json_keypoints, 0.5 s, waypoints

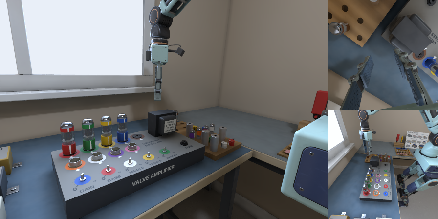R 602 -12 191, -1 1 -100, -83 56 1, 49. Base. Camera 51 382 297, 76 -60 -24, -61 -79 5
{"arm": {"points": [602.6, -13.9, 310.8, 630.6, -31.6, 190.3, 573.0, 7.2, 191.2]}, "base": [0.0, 0.0, 0.000]}

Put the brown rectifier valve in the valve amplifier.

{"arm": {"points": [648.2, -147.2, 268.3, 676.6, -166.1, 148.2, 619.4, -126.8, 148.5]}, "base": [0.1, -0.1, 0.000]}
